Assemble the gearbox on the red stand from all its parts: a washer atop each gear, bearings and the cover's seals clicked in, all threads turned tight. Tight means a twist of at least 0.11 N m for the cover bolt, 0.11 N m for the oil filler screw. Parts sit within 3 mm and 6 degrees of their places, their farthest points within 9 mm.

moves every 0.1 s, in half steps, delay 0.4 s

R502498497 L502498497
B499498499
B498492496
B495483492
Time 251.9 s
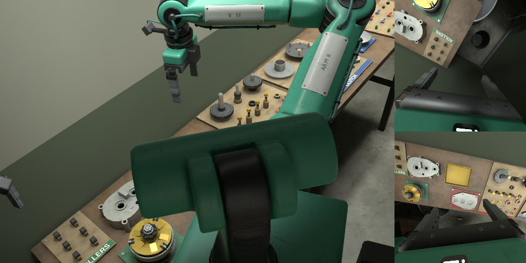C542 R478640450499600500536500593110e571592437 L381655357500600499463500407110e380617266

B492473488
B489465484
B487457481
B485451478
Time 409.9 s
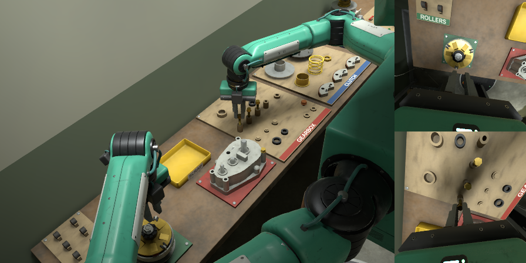C542 R514697488500600500598500480012e600646525 L456677376500600500567500574019e458629283

R462472405500400500500
R464478406500396500500
R464484406499396502500
R463488408499398502500
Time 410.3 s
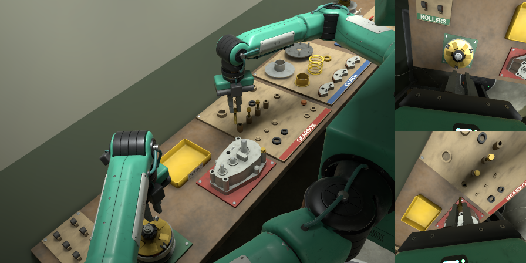C542 R509686476499600500597501523012e592642523 L456677376500600500567500574019e458629283

R462490405499398502500
R461494404500398500500
R464500406500406500500
R466506415499420502500
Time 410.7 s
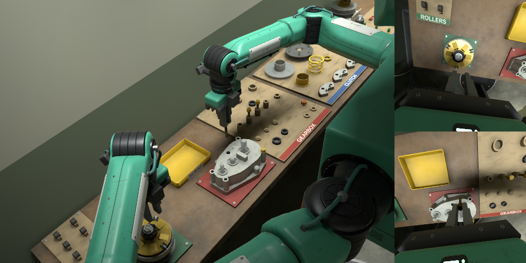C542 R501682456500600500556500583012e575639516 L456677376500600500567500574019e458629283

R476512438499442502500
R487516462499464502500
R497512483499484502500
R502504494
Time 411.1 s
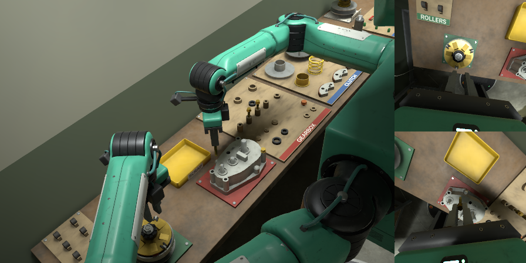C542 R492682437500600500490500600012e559637504 L456677375500600500567500574019e458629283

hold
R503498499500500500500
hold
hold
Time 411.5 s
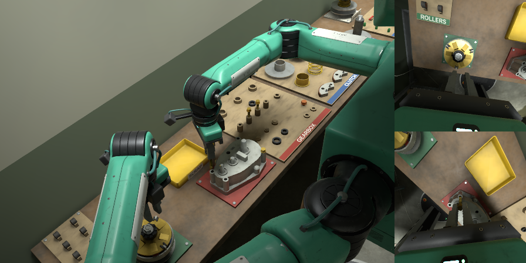C542 R489684429500600500468500595012e553638498 L456677376500600500567500574019e458629283

hold
hold
hold
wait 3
R504502501
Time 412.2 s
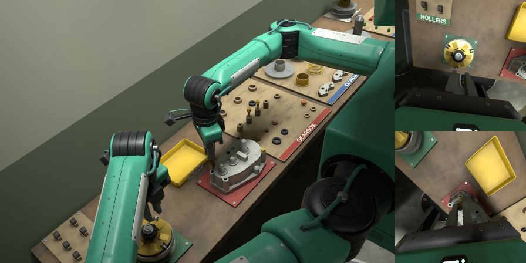C542 R489685429500600500468500595012e553639498 L456677376500600500567500574019e458629283

R504512501502500501500
R504518501
R504516501
R503510499
R503504499
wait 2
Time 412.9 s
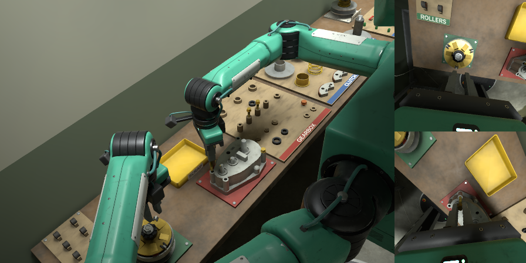C542 R489687429500600500468500595012e553640498 L456677376500600500567500574019e458629283

R503514499
R503532499
R502542501
R503542502
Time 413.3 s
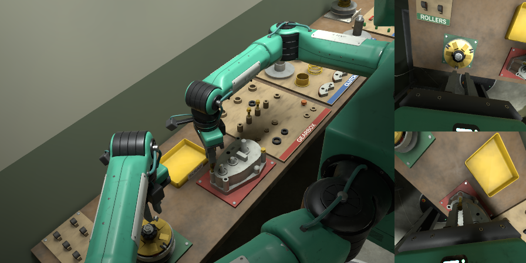C542 R489688429500600500468499595012e553640498 L456677376500600500567500574019e458629283

R503536499
R503526499500508500500
R503512499500548500500
R503504499500592500500
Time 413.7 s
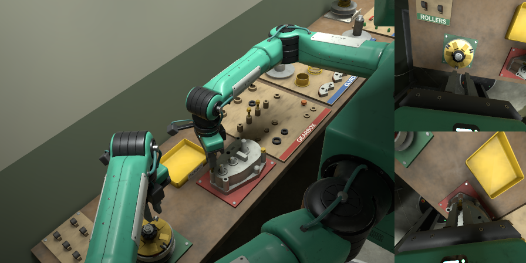C542 R489694429500600500468500595012e553643497 L456677376500600500567500574019e458629283

R504502501500616500500
R503502499500622500500e504526498
R503502499500624500500
R503502499500624500500
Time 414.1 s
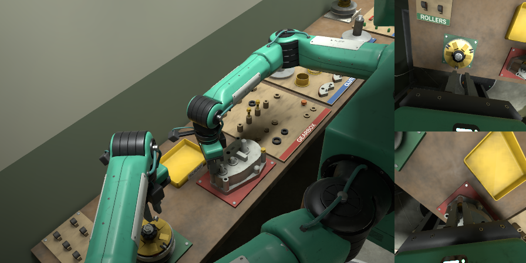C542 R489700429500600500481500598012e554647497 L456677376500600500567500574019e458629283

R503502499500622500500
R503502499500622500500e503526495
R503502499500622500500
R503502499500622500500
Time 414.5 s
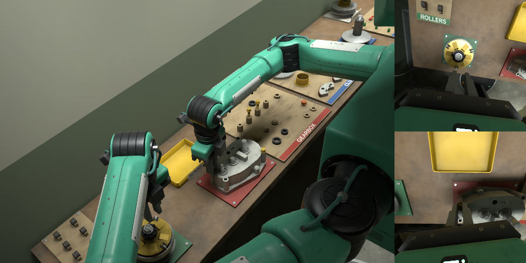C542 R489700429500600500561500580012e554651497 L456677376500600500567500574019e458629283

R503502499500624500500e502532489
R503502499500624500500
R503502499500624500500e499504497
R503502499500622500500
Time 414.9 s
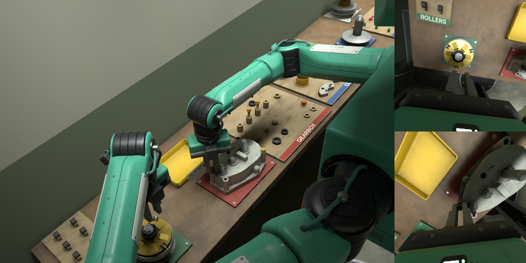C542 R489700430500600500600500506012e555655496 L456677376500600500567500574019e458629283

R503502499500624500500
R503502499500624500500e498500499
R503502499500622500500e498490503
R503502499500622500500
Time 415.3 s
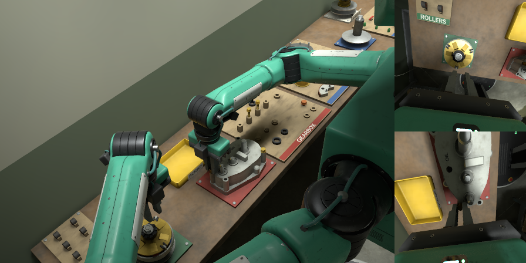C542 R489700430500600500568500427012e555659495 L456677376500600500567500574019e458629283

R503502499500622500500e498498499
R503502499500622500500
R503502499500622500500e501510496
R503502499500624500500e501512496
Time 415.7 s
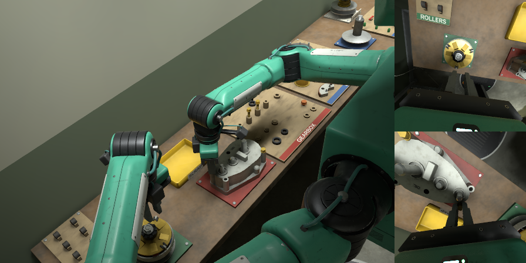C542 R489700430499600500488500401012e555658495 L456677376500600500567500574019e458629283

R503502499500622500500e499494502
R503502499500614500500
R503502499500574500500
hold
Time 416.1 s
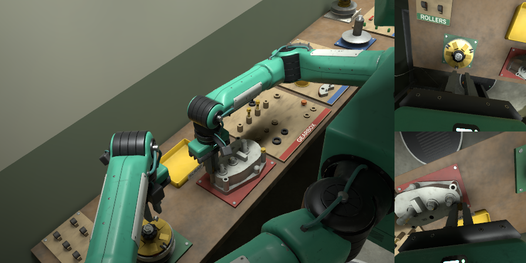C542 R489700429499600500416500446012e555659495 L456677376500600500567500574019e458629283

hold
hold
R503498499500500500500
hold
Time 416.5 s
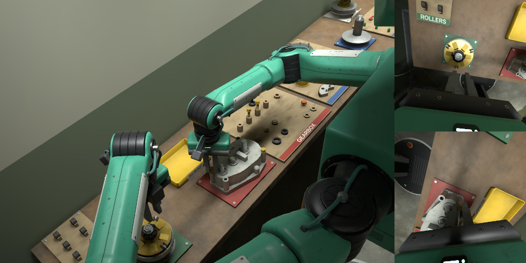C542 R489700429500600501402500517012e555659494 L456677376500600500567500574019e458629283

hold
hold
R503498499500500500510
R503498499500500500507
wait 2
R502496501500480500500
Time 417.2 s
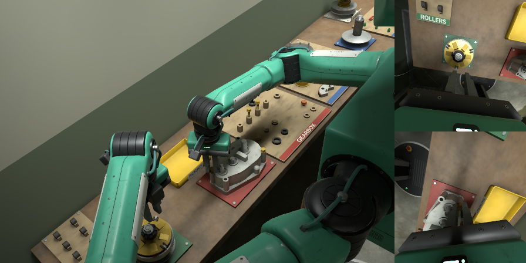C542 R489700429500600501402500520012e555660494 L456677376500600500567500574019e458629283

R502492501500436500500
R502490501500398500500
R504494501500382500500
R504496501500378500500
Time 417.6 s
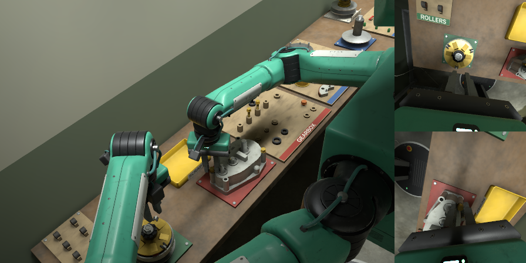C542 R489700429500600501402500520019e555660494 L456677376500600500567500574019e458629283

R503498499499378502500
R502498501500378500500
R502500501500378500500
R503498502500378500500
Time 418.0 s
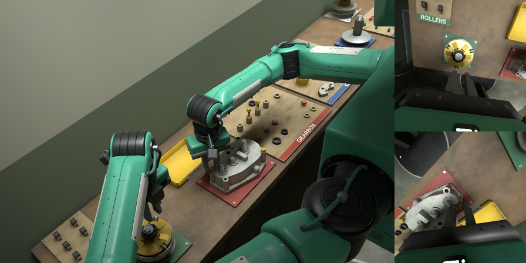C542 R489699429500600501409500460019e554655495 L456677376500600500567500574019e458629283

R504498501500378500500
R503498499500378500500
R503498499500378500500
R503498499498378499500
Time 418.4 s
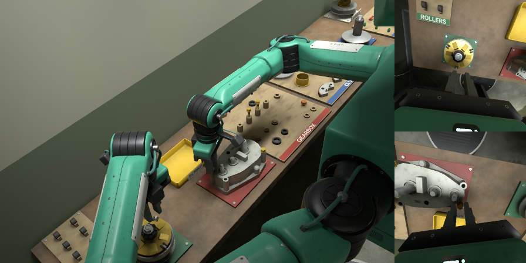C542 R489699429500600501472501404019e554650496 L456677376500600500567500574019e458629283

R504500501498378499500
R502498501500380500500
R502498501499378502500
R503498499500378500500
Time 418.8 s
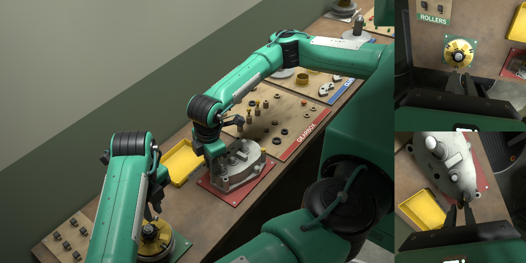C542 R489699429499600501556501417019e554646497 L456677376500600500567500574019e458629283

R504498501500378500500
R503498499500378500500
R502498501500378500500
R503498499500378500500
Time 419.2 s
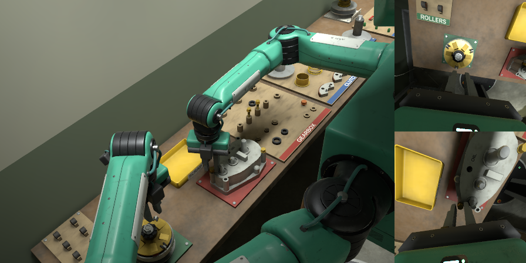C542 R489699429499600500599501489019e554643498 L456677376500600500567500574019e458629283

R503498499500378500500
R503498499500378500500
R502498501500378500500
R502498501500396500481
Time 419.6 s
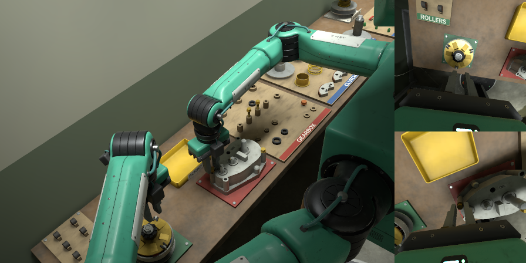C542 R489699430499600501572500569019e553641498 L456677376500600500567500574019e458629283

R503498499500440500500
hold
hold
R504498501500518500500
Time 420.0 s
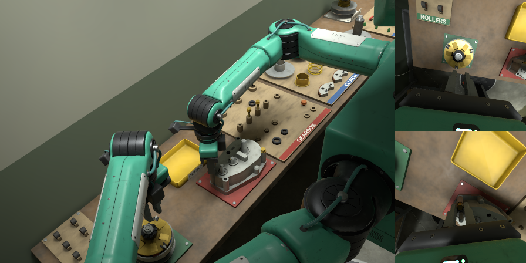C542 R489699429499600500493500600019e553639498 L456677376500600500567500574019e458629283

R504498501500564500500
R504498501500604500500
R504498501500620500500
R504498501500620500500
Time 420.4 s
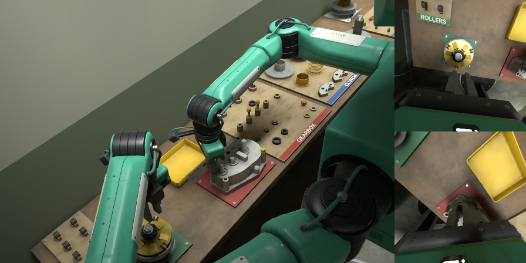C542 R489699429499600500467500595012e553638498 L456677376500600500567500574019e458629283

R504498501500622500500e499518497
R504498501500624500500
R504498501500622500500
R503498499500622500500
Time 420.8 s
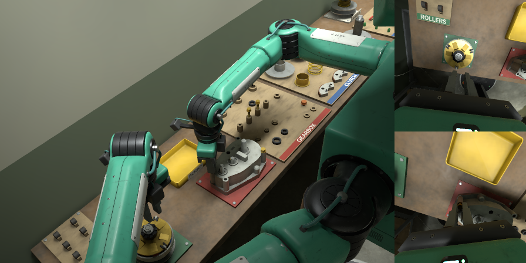C542 R489699429499600500528500596012e553639498 L456677376500600500567500574019e458629283

R503498499500622500500
R503498499500622500500
R503498499500622500500
R503498499500622500500
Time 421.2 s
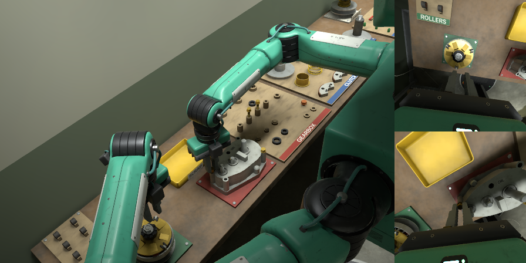C542 R489699429499600500591500541012e553642498 L456677376500600500567500574019e458629283

R503498499500622500500
R503498499500622500500
R503498499500622500500e502524497
R503498499500622500500
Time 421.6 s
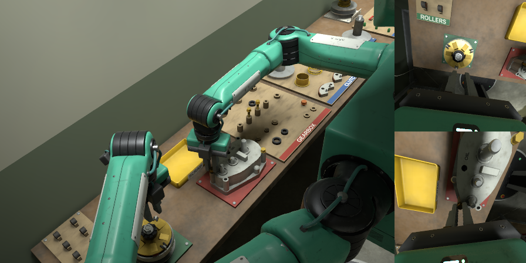C542 R489699429500600500590500456012e554644497 L456677376500600500567500574019e458629283

R502498501500622500500
R502498501500622500500
R502498501500622500500
R502498501500622500500
